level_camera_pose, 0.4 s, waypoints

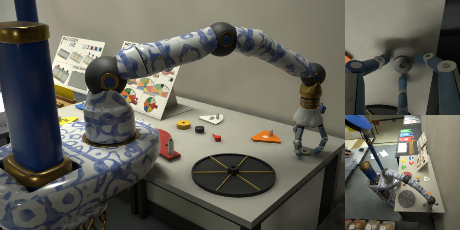R 427 558 1157, 0 100 0, 22 0 -97, 54, tips 0 -35 147, 30 17 147, -30 18 147. Base. Camera 576, -1 35 94, 100 2 0
R607639539500600500522500403054t500500500i500500500m500500500 B500500500

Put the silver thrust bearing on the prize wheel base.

R607640539500600499522499403053
